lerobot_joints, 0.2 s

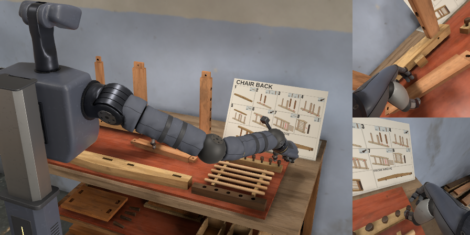R joints 27 61 -23 50 80 -34 20, 581 -655 75, 35 32 -88, 71 -70 2, 14, tips 15 27 124, 15 67 126, 6 44 75, -10 40 66, -21 39 59. L joints 60 -2 -88 77 24 -76 77, 532 -134 55, 0 0 -100, -99 13 0, 53, tips 15 -13 124, 24 -81 125, 6 -81 125, -10 -40 66, -21 -39 60. Torso joints 685. Base. Camera -985 -917 1000, 82 38 -43, 41 -91 -1
{"right_j1.pos": 27.1, "right_j2.pos": 60.7, "right_j3.pos": -22.7, "right_j4.pos": 50.0, "right_j5.pos": 80.4, "right_j6.pos": -34.3, "right_j7.pos": 20.1, "right_grip.pos": 15, "right_thumb_x.pos": 15.0, "right_thumb_y.pos": 26.6, "right_thumb_z.pos": 124.3, "right_index_x.pos": 15.3, "right_index_y.pos": 67.4, "right_index_z.pos": 125.8, "right_middle_x.pos": 6.3, "right_middle_y.pos": 43.7, "right_middle_z.pos": 74.5, "right_ring_x.pos": -9.7, "right_ring_y.pos": 40.1, "right_ring_z.pos": 66.2, "right_little_x.pos": -20.9, "right_little_y.pos": 38.8, "right_little_z.pos": 59.4, "left_j1.pos": 59.8, "left_j2.pos": -1.8, "left_j3.pos": -87.8, "left_j4.pos": 76.9, "left_j5.pos": 23.6, "left_j6.pos": -76.0, "left_j7.pos": 77.3, "left_grip.pos": 55, "left_thumb_x.pos": 15.2, "left_thumb_y.pos": -13.3, "left_thumb_z.pos": 124.3, "left_index_x.pos": 23.7, "left_index_y.pos": -80.8, "left_index_z.pos": 125.4, "left_middle_x.pos": 6.4, "left_middle_y.pos": -81.0, "left_middle_z.pos": 125.1, "left_ring_x.pos": -9.9, "left_ring_y.pos": -40.2, "left_ring_z.pos": 66.2, "left_little_x.pos": -21.4, "left_little_y.pos": -39.0, "left_little_z.pos": 59.8, "t1.pos": 685.1, "forward.pos": 0.0, "left.pos": 0.0, "turn_left.pos": 0.0}

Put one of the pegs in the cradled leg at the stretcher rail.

{"right_j1.pos": 27.1, "right_j2.pos": 60.7, "right_j3.pos": -22.7, "right_j4.pos": 50.0, "right_j5.pos": 80.3, "right_j6.pos": -34.3, "right_j7.pos": 20.2, "right_grip.pos": 15, "right_thumb_x.pos": 15.3, "right_thumb_y.pos": 26.3, "right_thumb_z.pos": 124.6, "right_index_x.pos": 15.1, "right_index_y.pos": 67.7, "right_index_z.pos": 125.9, "right_middle_x.pos": 6.1, "right_middle_y.pos": 44.3, "right_middle_z.pos": 74.2, "right_ring_x.pos": -9.7, "right_ring_y.pos": 40.2, "right_ring_z.pos": 65.7, "right_little_x.pos": -21.5, "right_little_y.pos": 38.8, "right_little_z.pos": 59.4, "left_j1.pos": 58.9, "left_j2.pos": -1.9, "left_j3.pos": -88.2, "left_j4.pos": 75.8, "left_j5.pos": 22.8, "left_j6.pos": -74.9, "left_j7.pos": 77.5, "left_grip.pos": 55, "left_thumb_x.pos": 15.3, "left_thumb_y.pos": -13.1, "left_thumb_z.pos": 124.3, "left_index_x.pos": 23.7, "left_index_y.pos": -81.2, "left_index_z.pos": 125.4, "left_middle_x.pos": 6.4, "left_middle_y.pos": -80.7, "left_middle_z.pos": 125.1, "left_ring_x.pos": -9.9, "left_ring_y.pos": -39.8, "left_ring_z.pos": 66.5, "left_little_x.pos": -21.1, "left_little_y.pos": -38.6, "left_little_z.pos": 59.1, "t1.pos": 685.1, "forward.pos": -0.1, "left.pos": 0.0, "turn_left.pos": 0.0}
